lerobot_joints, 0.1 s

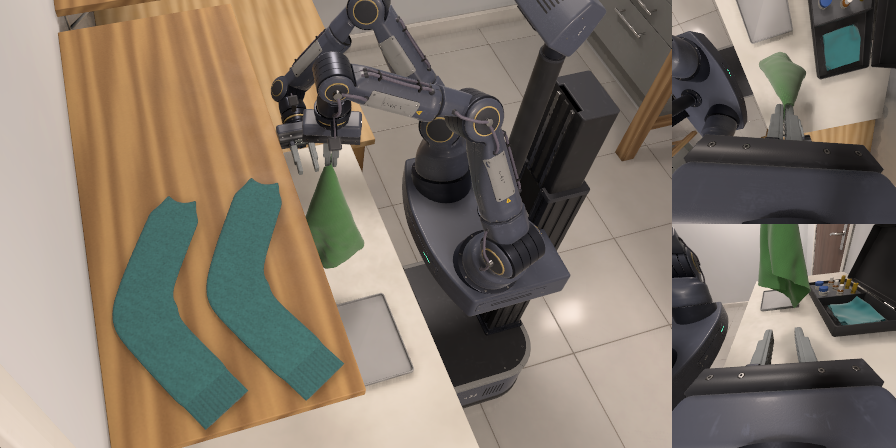R joints 30 31 2 103 48 81 -140, 420 -188 138, 4 97 -24, 100 -4 0, 30. L joints -70 49 -82 49 32 115 79, 427 6 391, 0 0 -100, 94 -34 -1, 2. Torso joints 462. Base. Camera 724 866 1466, -20 -54 -82, -95 30 3
{"right_j1.pos": 30.3, "right_j2.pos": 31.3, "right_j3.pos": 2.4, "right_j4.pos": 103.5, "right_j5.pos": 48.1, "right_j6.pos": 81.2, "right_j7.pos": -140.0, "right_grip.pos": 27, "left_j1.pos": -70.3, "left_j2.pos": 49.4, "left_j3.pos": -82.5, "left_j4.pos": 49.2, "left_j5.pos": 32.2, "left_j6.pos": 115.2, "left_j7.pos": 78.8, "left_grip.pos": 2, "t1.pos": 462.3, "forward.pos": 0.0, "left.pos": 0.0, "turn_left.pos": 0.0}

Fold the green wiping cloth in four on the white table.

{"right_j1.pos": 30.3, "right_j2.pos": 31.3, "right_j3.pos": 2.4, "right_j4.pos": 103.5, "right_j5.pos": 48.1, "right_j6.pos": 81.2, "right_j7.pos": -140.0, "right_grip.pos": 27, "left_j1.pos": -70.3, "left_j2.pos": 49.4, "left_j3.pos": -82.5, "left_j4.pos": 49.2, "left_j5.pos": 32.2, "left_j6.pos": 115.2, "left_j7.pos": 78.9, "left_grip.pos": 0, "t1.pos": 462.3, "forward.pos": 0.0, "left.pos": 0.0, "turn_left.pos": 0.0}
